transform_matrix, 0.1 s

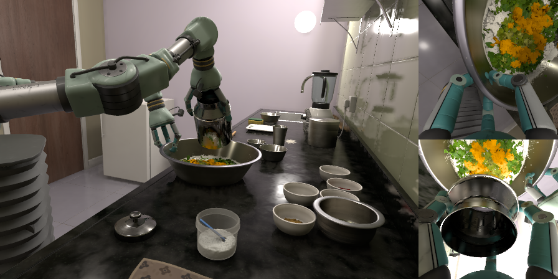R 707 -84 231, 34 39 -86, -38 89 25, 107, tips 0 -80 146, 45 34 148, -35 32 147. L 617 31 69, 25 -26 -93, 66 -66 36, 0, tips 0 9 145, 6 -4 142, -5 -4 142. Camera 328 -873 341, 42 87 -24, 90 -43 4
right matrix: -0.860 -0.384 0.336 0.707 -0.243 0.888 0.390 -0.084 -0.448 0.254 -0.857 0.231; gripper: 0.107; thumb: 0.000 -0.080 0.146; index: 0.045 0.034 0.148; middle: -0.035 0.032 0.147
left matrix: 0.706 0.661 0.255 0.617 0.708 -0.657 -0.260 0.031 -0.004 0.364 -0.932 0.069; gripper: 0.000; thumb: 0.000 0.009 0.145; index: 0.006 -0.004 0.142; middle: -0.005 -0.004 0.142

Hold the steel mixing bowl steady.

right matrix: -0.818 -0.374 0.437 0.733 -0.150 0.872 0.466 -0.058 -0.555 0.316 -0.770 0.218; gripper: 0.092; thumb: 0.001 -0.047 0.150; index: 0.002 0.008 0.135; middle: -0.002 0.007 0.134
left matrix: 0.707 0.665 0.241 0.616 0.707 -0.665 -0.242 0.031 0.000 0.341 -0.940 0.069; gripper: 0.027; thumb: 0.000 -0.026 0.116; index: -0.008 0.018 0.127; middle: 0.006 0.018 0.129
